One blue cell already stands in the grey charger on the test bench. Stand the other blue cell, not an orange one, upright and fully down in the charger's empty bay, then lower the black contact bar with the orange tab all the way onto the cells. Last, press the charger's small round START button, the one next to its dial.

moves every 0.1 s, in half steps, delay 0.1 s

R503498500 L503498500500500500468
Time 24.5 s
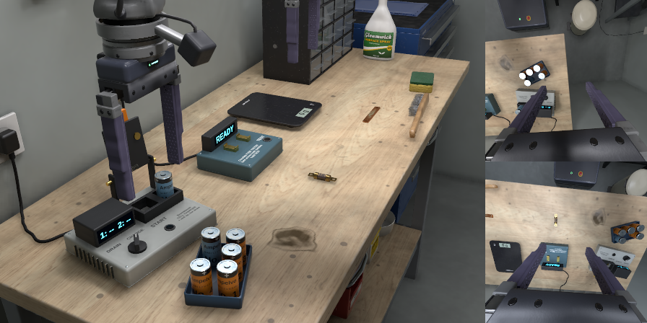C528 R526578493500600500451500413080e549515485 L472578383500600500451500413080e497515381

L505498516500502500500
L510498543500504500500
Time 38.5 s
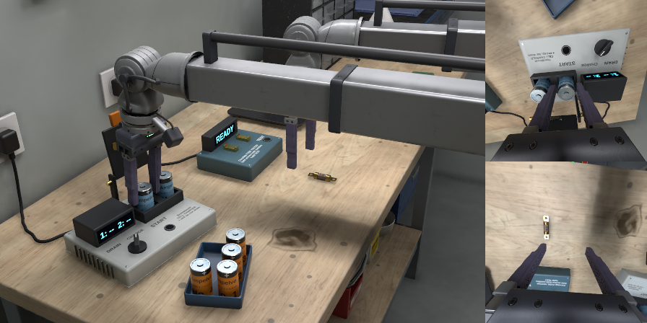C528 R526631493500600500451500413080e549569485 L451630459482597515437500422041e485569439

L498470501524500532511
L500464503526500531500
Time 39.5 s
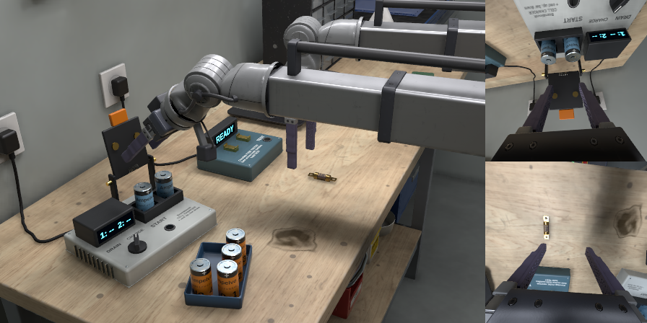C528 R526631493500600500451500413080e549569485 L449606469438560550437500422052e510569426

L475430527523500527500
L467454530513500517500
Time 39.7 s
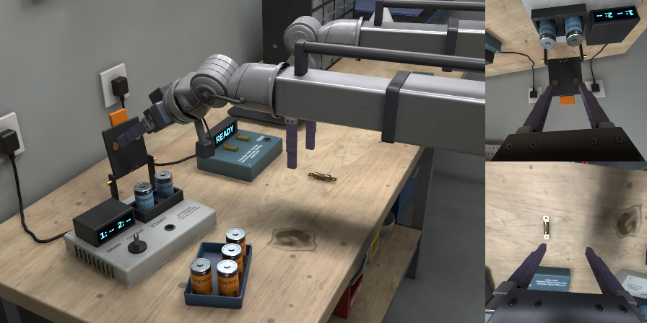C528 R526631493500600500451500413080e549569485 L446600471432549555437500422052e511569426

L461484532
L466500528499500498500
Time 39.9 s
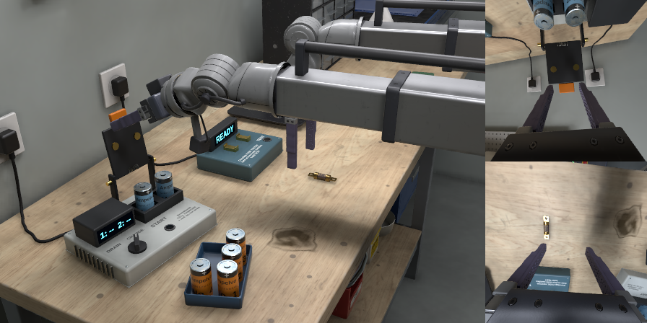C528 R526631493500600500451500413080e549569485 L443598474431546555437500422052e508569429

L479504519
L493502508499500498500
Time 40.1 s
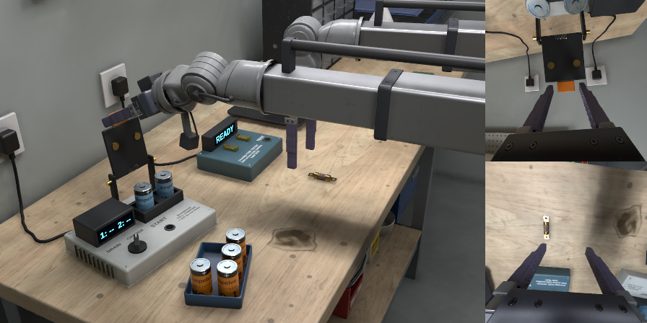C528 R526631493500600500451500413080e549569485 L440598476431547555437500422052e505569431

L500500503
hold
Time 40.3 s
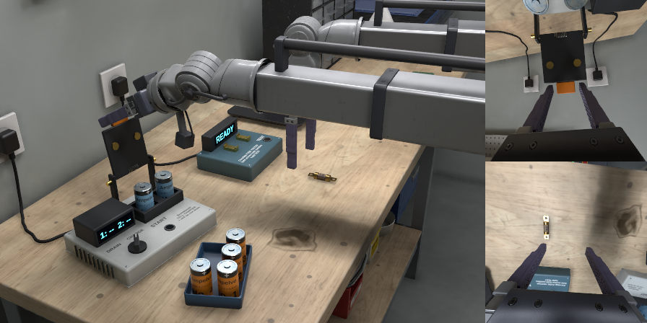C528 R526631493500600500451500413080e549569485 L439599477431548555437500422052e505569431

L503498500500500500479
hold
hold
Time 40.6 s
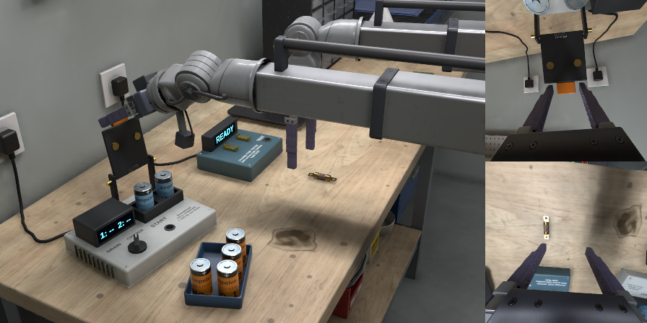C528 R526631493500600500451500413080e549569485 L439599477431548555437500422052e505569431

hold
hold
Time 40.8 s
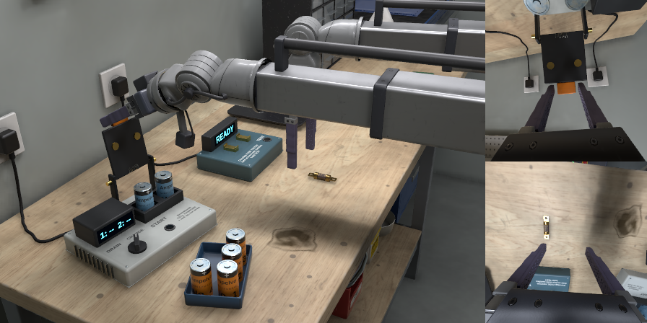C528 R526631493500600500451500413080e549569485 L439599477431548555437500422039e505569431

hold
hold
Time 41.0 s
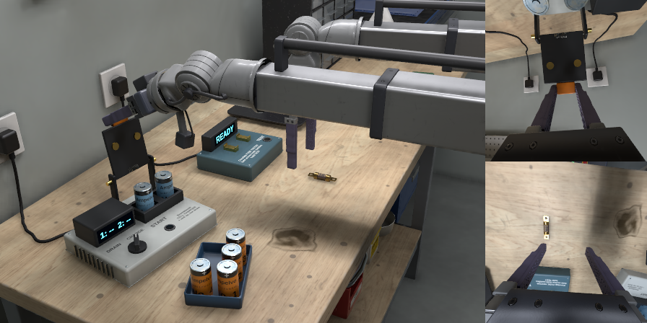C528 R526631493500600500451500413080e549569485 L439599477431548555438500422036e505569431

L503498500500500500494
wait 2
L510496493
L519496485
L535498473
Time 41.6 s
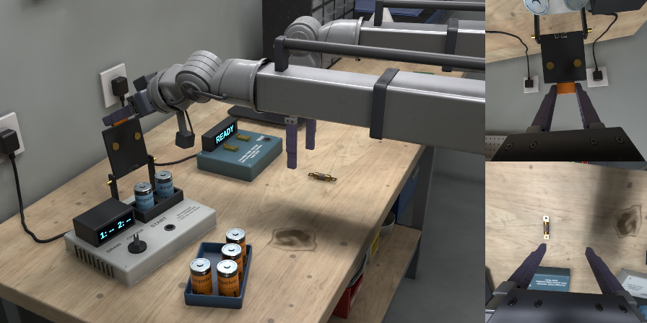C528 R525632493500600500451500413080e549569485 L440599477431547555437500422036e506569430

L548502461498500497500
L556512455495500494500
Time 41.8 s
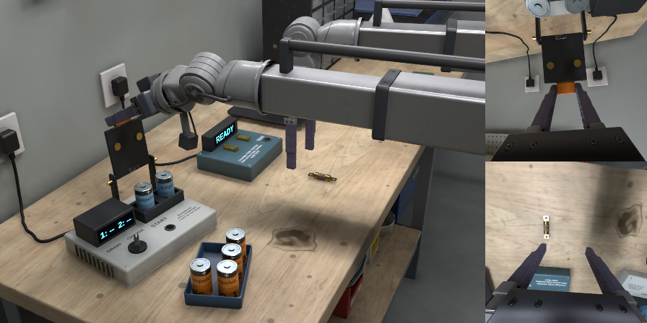C528 R525631493500600500451500413080e549569485 L443598474431547556437500422036e510569427

L554522456493498490505
L551532458487498487504
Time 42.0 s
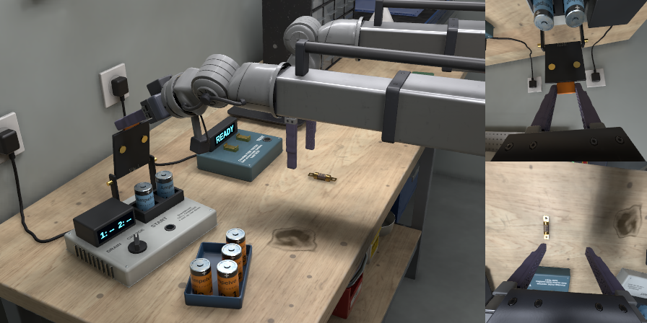C528 R526631493500600500451500413080e549569485 L449599470432549555437500422036e515569424

L547540462485500484500
L542548466481500479500
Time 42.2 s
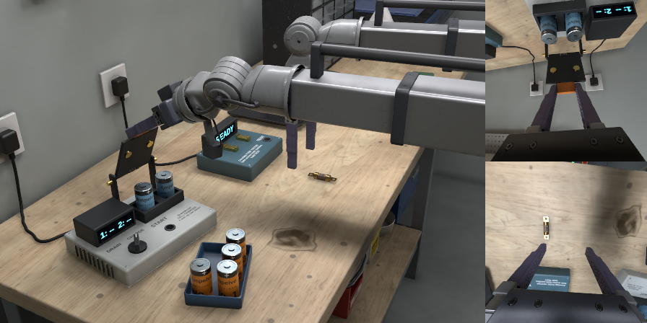C528 R526631493500600500451500413080e549569485 L454602466434554553437500422036e518569421

L535552471480500477500
L529554475479498476500
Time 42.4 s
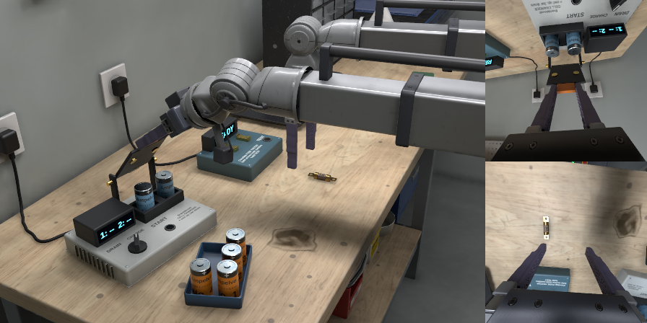C528 R526631493500600500451500413080e549569485 L458607462439561550437500422036e519569420

L524552482478498474500
L517548487479498476500
